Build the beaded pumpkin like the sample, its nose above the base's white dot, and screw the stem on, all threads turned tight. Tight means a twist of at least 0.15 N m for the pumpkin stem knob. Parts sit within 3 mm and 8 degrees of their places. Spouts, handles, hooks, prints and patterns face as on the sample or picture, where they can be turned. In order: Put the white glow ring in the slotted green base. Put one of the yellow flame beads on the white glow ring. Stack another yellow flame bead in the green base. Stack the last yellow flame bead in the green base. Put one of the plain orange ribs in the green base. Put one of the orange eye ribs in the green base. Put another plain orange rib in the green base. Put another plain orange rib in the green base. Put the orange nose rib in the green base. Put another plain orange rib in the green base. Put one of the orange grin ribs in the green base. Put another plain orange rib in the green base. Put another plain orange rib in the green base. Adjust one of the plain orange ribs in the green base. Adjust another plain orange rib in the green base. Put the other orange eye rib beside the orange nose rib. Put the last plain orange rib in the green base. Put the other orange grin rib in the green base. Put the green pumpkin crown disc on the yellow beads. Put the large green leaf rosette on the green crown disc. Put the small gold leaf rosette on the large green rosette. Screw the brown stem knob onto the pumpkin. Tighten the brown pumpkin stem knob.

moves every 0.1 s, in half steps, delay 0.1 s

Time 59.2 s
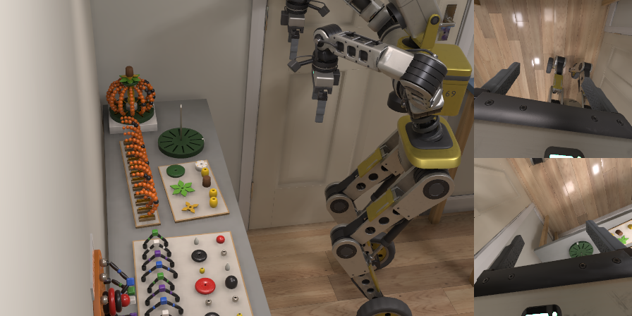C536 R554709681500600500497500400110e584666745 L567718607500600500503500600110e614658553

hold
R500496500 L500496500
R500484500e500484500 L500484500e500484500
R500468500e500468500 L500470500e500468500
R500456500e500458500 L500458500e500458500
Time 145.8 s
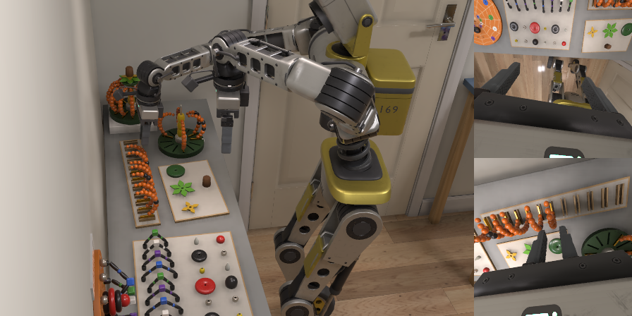C536 R443757615489599490473507596023e506701666 L503689528500600500498500600110e553629477

R501508498
R501522498
R500538496
R500554496
R502556496
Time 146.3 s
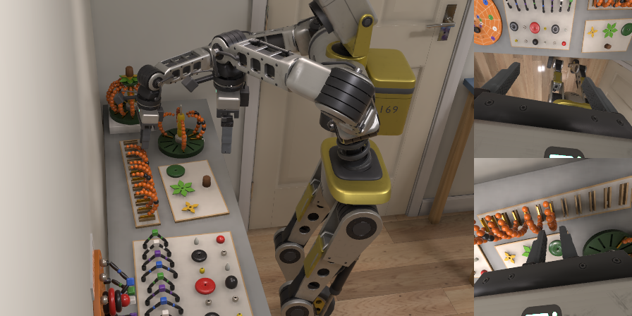C536 R443760615488599490473507596023e506703665 L503689528500600500498500600110e553629477

R502546501
R500528500
hold
R500502500
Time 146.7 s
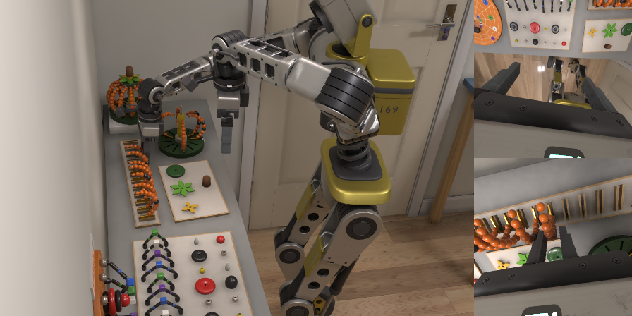C536 R444771614488599490473507596023e507707662 L503689528500600500498500600110e553629477

R500500500498502499477
hold
R499500502500500500500
hold
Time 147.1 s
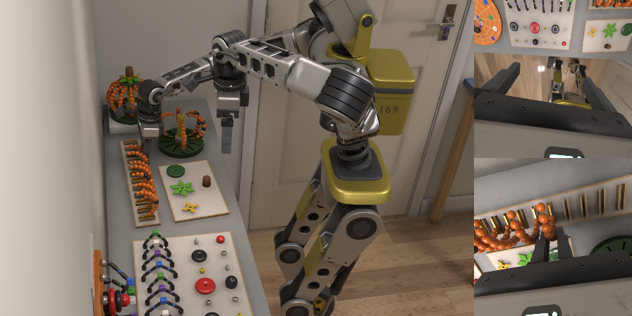C536 R444771614489599489474507596014e507707662 L503689528500600500498500600110e553629477

hold
hold
R499486502
R499472502500504500500
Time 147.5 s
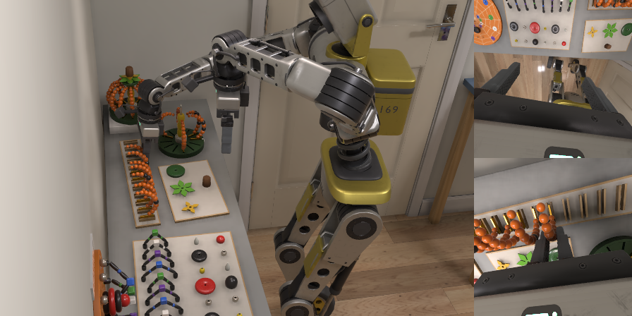C536 R444771614489599489474507596014e508707662 L503689528500600500498500600110e553629477

R502462505502518501500
R505464509502536501500
R508474517502556501500
R513488524503572499500
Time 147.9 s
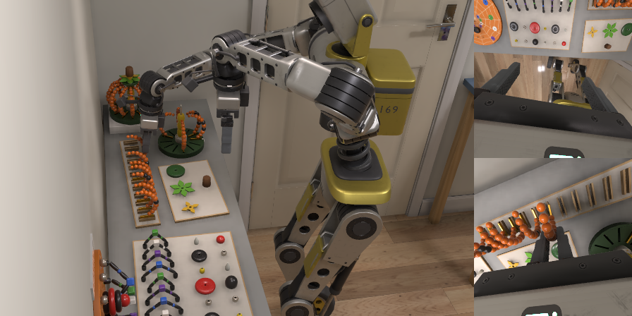C536 R444763616486599493493506600014e507705665 L503689528500600500498500600110e553629477

R516500527501580498500
R513506528501582498500
R513510528503582499500
R513508530503582499500
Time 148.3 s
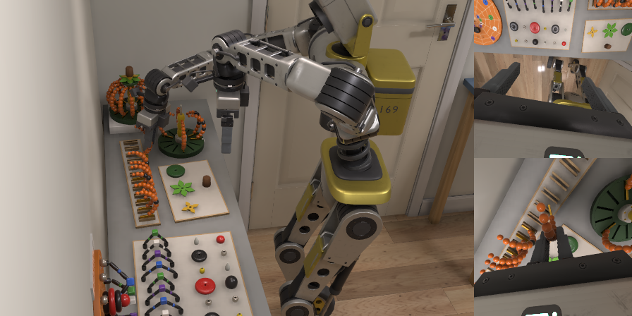C536 R447764622486599503550505587014e509706668 L503689528500600500498500600110e553629477

R513504530501582498500
R513504530501582498500
R510504531501580498500
R510502531501580498500
